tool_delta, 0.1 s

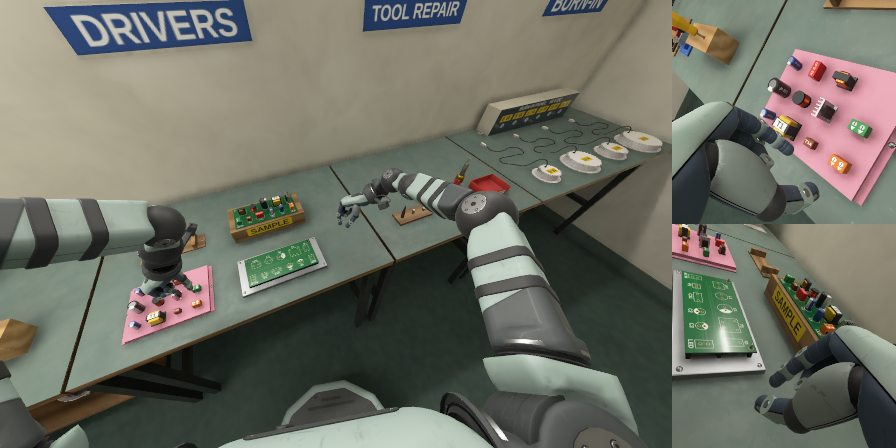R 27 544 476, -25 90 -36, -93 -12 35, 4, tips 13 27 104, 13 51 106, 6 37 62, -9 34 55. L -387 528 244, 18 98 2, 97 -18 14, 19, tips 13 -17 104, 13 -61 105, 6 -37 62, -9 -34 55. Base. Camera 651, 0 75 66, 100 0 0

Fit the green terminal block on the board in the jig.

R499500500500500500501t500500500i500500500m500499500r500500500 L539479535515503477502t500502500i500499500m500500499r500500500 B500500500
